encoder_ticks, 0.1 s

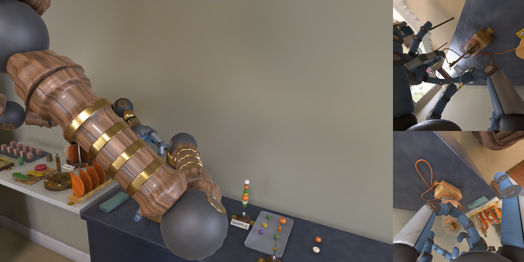R joints 87 55 -115 119 62 -60 -55, 535 -214 145, 22 48 -85, -9 88 47, 0, tips 0 -6 164, 115 0 177, 0 8 165, -115 0 177. L joints 30 41 -75 84 85 -70 -54, 628 -129 199, -19 -76 -62, -5 64 -76, 18, tips 0 19 163, 146 0 157, 0 -19 163, -146 0 158. Torso joints 521. Base. Camera -229 -818 746, 80 49 -35, 53 -85 3
3034,2672,738,3400,2757,1366,1420,0,0,-6,164,115,0,177,0,8,165,-115,0,177,2390,2518,1198,3005,3018,1250,1438,18,0,19,163,146,0,157,0,-19,163,-146,0,158,521,0,0,2048

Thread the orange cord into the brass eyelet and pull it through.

3027,2659,734,3405,2754,1368,1432,0,0,13,146,116,0,177,0,-20,139,-116,0,177,2390,2518,1197,3006,3018,1250,1438,18,0,19,163,146,0,157,0,-19,163,-147,0,157,521,0,0,2048
